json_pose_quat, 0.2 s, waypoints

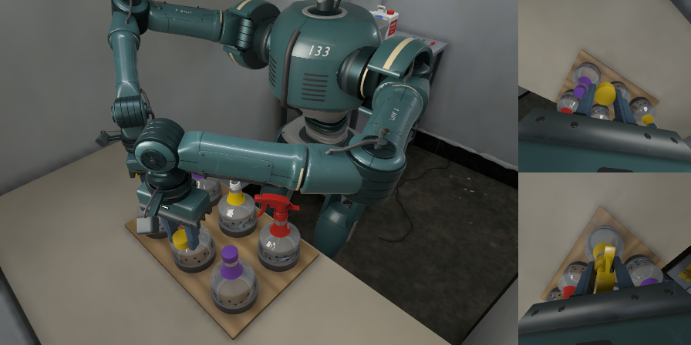R 471 -160 161, 1 -1 -100, -63 -78 1, 32. L 547 106 250, 0 0 -100, 35 -94 0, 32. Base. Camera 730 486 748, -53 -54 -65, -70 71 -1
{"right": {"position": [0.471, -0.160, 0.161], "rotation": [0.005, 0.943, -0.332, 0.005], "gripper": 0.032}, "left": {"position": [0.547, 0.106, 0.250], "rotation": [0.001, 0.984, 0.179, -0.001], "gripper": 0.032}, "base": [0.000, 0.000, 0.000]}

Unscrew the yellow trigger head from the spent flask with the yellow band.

{"right": {"position": [0.471, -0.159, 0.157], "rotation": [0.003, 0.992, 0.128, 0.003], "gripper": 0.000}, "left": {"position": [0.548, 0.106, 0.250], "gripper": 0.000}}
